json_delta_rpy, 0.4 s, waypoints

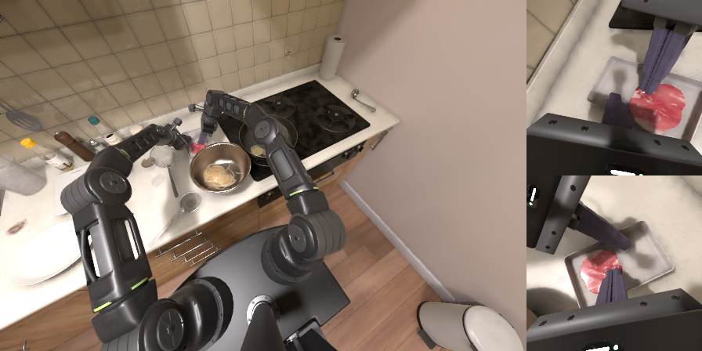R 733 -70 13, 16 47 -87, 95 -32 0, 0. L 779 -20 16, 50 -40 -76, -86 -21 -46, 0. Camera 32 -34 709, 45 -26 -86, -50 -87 0

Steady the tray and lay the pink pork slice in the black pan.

{"right": {"position": {"x": -3.9, "y": 4.6, "z": 20.3}, "rotation": {"roll": -0.2, "pitch": 0.3, "yaw": 0.1}, "grip": 0.03}, "left": {"position": {"x": 0.0, "y": 0.1, "z": -3.2}, "rotation": {"roll": 0.1, "pitch": 0.2, "yaw": 0.0}}}
